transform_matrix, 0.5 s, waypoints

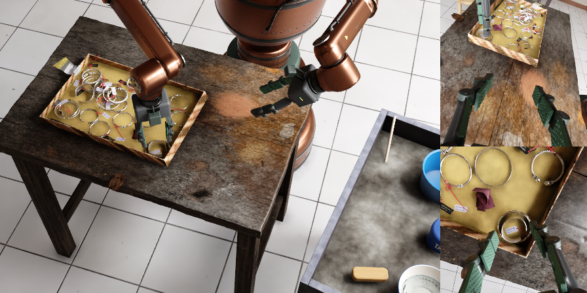R 421 -625 63, -4 2 -100, 21 98 1, 61. L 518 -331 172, -54 -50 -68, -70 71 3, 76. Camera 1446 -956 1459, -53 28 -80, 46 89 0
right matrix: -0.977 0.211 -0.041 0.421 0.211 0.977 0.016 -0.625 0.043 0.007 -0.999 0.063; gripper: 0.061
left matrix: -0.468 -0.699 -0.541 0.518 -0.493 0.714 -0.497 -0.331 0.734 0.034 -0.678 0.172; gripper: 0.076

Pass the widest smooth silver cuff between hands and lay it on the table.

right matrix: -0.976 0.215 -0.037 0.421 0.215 0.977 0.009 -0.625 0.038 0.001 -0.999 0.038
left matrix: -0.467 -0.699 -0.542 0.517 -0.492 0.715 -0.497 -0.331 0.734 0.035 -0.678 0.172
